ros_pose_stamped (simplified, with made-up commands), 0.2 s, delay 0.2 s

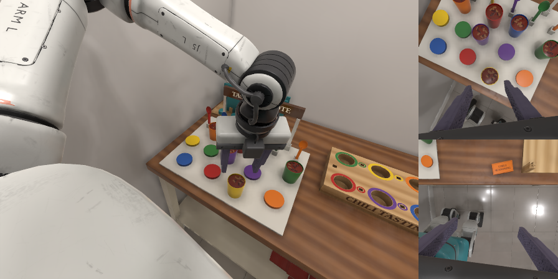R 300 -250 386, 0 0 -100, 0 -100 0, 128. L 399 198 167, 16 15 -98, 68 -74 -1, 68. Base. Head 43 42. Camera 132 56 527, 54 50 -67, 68 -74 0
right_pose: {position: {x: 0.2998, y: -0.2500, z: 0.3862}, orientation: {x: -1.000, y: 0.000, z: 0.000, w: 0.000}}
right_gripper: {position: 0.1280}
left_pose: {position: {x: 0.3990, y: 0.1975, z: 0.1672}, orientation: {x: -0.926, y: -0.360, z: -0.102, w: 0.043}}
left_gripper: {position: 0.0677}
base: {forward: 0.0000, left: 0.0000, turn_left: 0.000}
head: {pan: 0.743, tilt: 0.740}

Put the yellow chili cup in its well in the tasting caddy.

right_pose: {position: {x: 0.2996, y: -0.2500, z: 0.3865}, orientation: {x: -1.000, y: 0.000, z: 0.000, w: 0.000}}
left_pose: {position: {x: 0.4205, y: 0.2118, z: 0.1120}, orientation: {x: -0.905, y: -0.405, z: -0.117, w: 0.055}}
